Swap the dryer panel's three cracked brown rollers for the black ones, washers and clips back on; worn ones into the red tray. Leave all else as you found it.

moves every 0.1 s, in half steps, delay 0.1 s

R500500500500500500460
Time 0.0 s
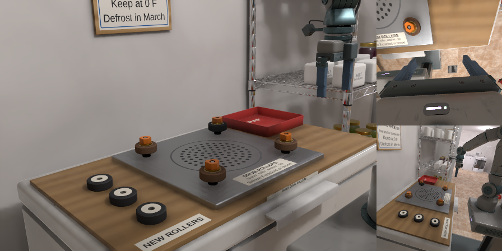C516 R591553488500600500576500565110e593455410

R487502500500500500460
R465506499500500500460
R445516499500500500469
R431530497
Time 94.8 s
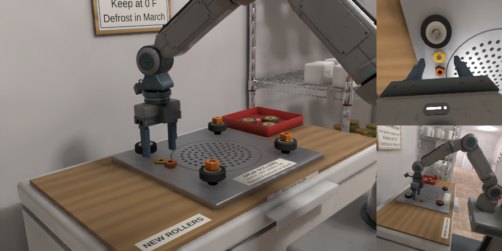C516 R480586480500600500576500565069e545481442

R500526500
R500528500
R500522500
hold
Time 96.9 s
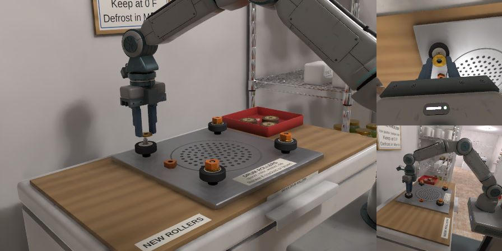C516 R470577491500600500576500565033e540487447

R502500501
hold
R500502500
R500506500
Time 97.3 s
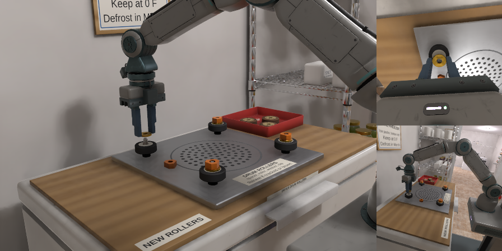C516 R470577492500600500576500565033e540488447

R498512499
R500520500
R500524500
R500522500
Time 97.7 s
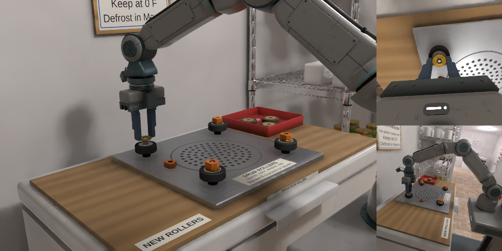C516 R469580492500600500576500565033e539489447

R500516500
R500510500
hold
hold
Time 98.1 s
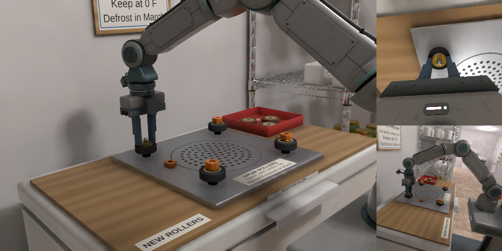C516 R469583492500600500576500565033e538490448

R500502500500500500513
hold
hold
hold
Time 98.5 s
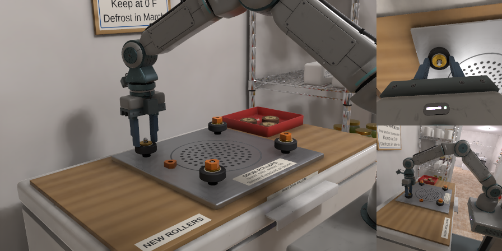C516 R469583492500600500576500565046e538490448

R505494494
R515484483
R529478465
R547482447
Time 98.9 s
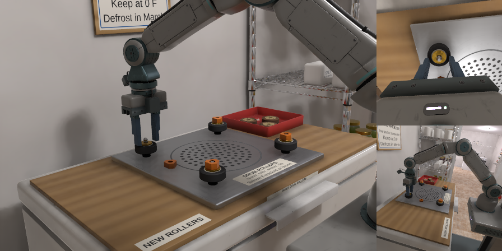C516 R471581489500600500576500565046e539488447

R555498437
R556516436
R548526445
R535526459
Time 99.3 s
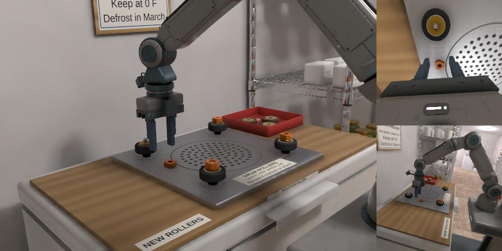C516 R483582476499600500576500565046e547477439

R522518475
hold
R503502499
hold
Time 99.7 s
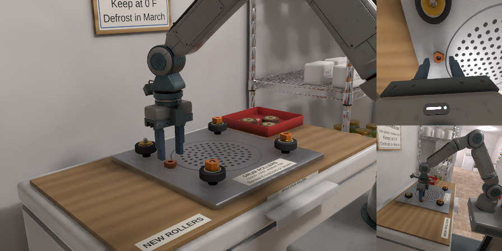C516 R487585472499600500576500565046e549475437

R500500500
R500506500
R500518500
R500526500
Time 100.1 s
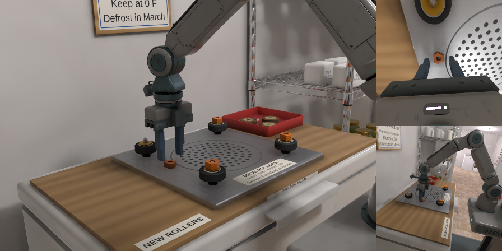C516 R487586472500600500576500565046e549475437

R500524500
R500516500
hold
hold
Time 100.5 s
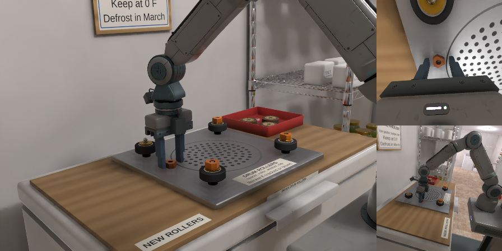C516 R487591472500600500576500565046e547477438

hold
R500500500500500500460
R500500500500500500460
R500500500500500500473
hold
